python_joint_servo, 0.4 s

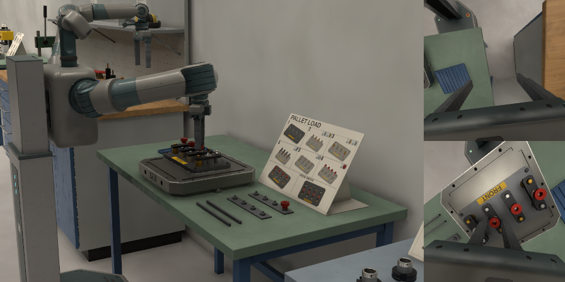R joints 114 56 -111 128 -80 81 -70, 474 -276 151, 0 0 -100, 66 75 0, 38. L joints -22 132 29 89 128 -91 18, 540 468 393, 0 0 -100, 0 100 0, 128. Torso joints 625. Base. Camera -513 -2217 703, 46 86 -24, 88 -47 0
right.servo_j([1.985, 0.971, -1.935, 2.226, -1.399, 1.418, -1.215])
right.gripper.move(0.038)
left.servo_j([-0.384, 2.305, 0.507, 1.546, 2.241, -1.591, 0.313])
left.gripper.move(0.128)
torso.move(0.625)
base.move(0.000, 0.000, 0.000)

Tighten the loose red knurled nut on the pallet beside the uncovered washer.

right.servo_j([1.969, 0.970, -1.915, 2.222, -1.400, 1.430, -1.665])
right.gripper.move(0.002)
